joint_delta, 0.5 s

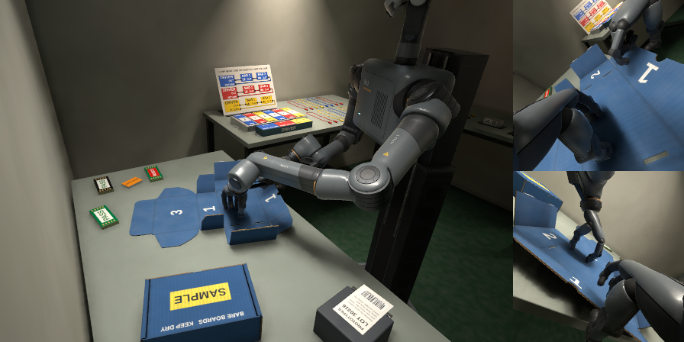R joints -11 24 -46 120 -29 -54 49, 443 -63 31, 28 5 -96, 94 17 29, 28, tips 17 16 107, 27 77 109, 6 44 75, -13 40 67. L joints 45 40 -57 88 80 -52 -35, 575 54 19, 0 -1 -100, -23 97 -1, 50, tips 17 -13 123, 27 -80 125, 6 -79 124, -16 -80 121. Torso joints 661. Base. Camera 643 953 644, -13 -88 -46, -99 13 3

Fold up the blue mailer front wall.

R602506530499632464429500t500500500i500499499m500500500r500501500 L497486492473500505485501t500499500i500501499m500499501r500500500 T499 B500500500
